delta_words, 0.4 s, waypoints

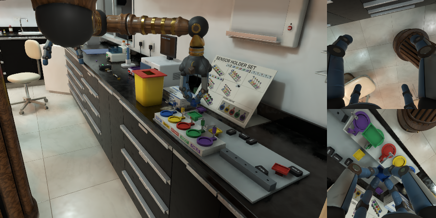R 142 341 952, 3 100 1, -50 1 87, 30, tips 0 -25 177, 21 -1 178, 0 25 178, -20 -1 178. L -486 242 1184, 0 100 0, 90 0 -45, 195, tips 0 110 179, 110 0 179, 0 -110 179, -110 0 179. Base. Camera 506, 1 39 92, 100 -4 0

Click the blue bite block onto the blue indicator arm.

R left 76 up 20 away 62 close 15t500509495i483501490m500483491r518501489 L right 0 tipaway 0 B500500500
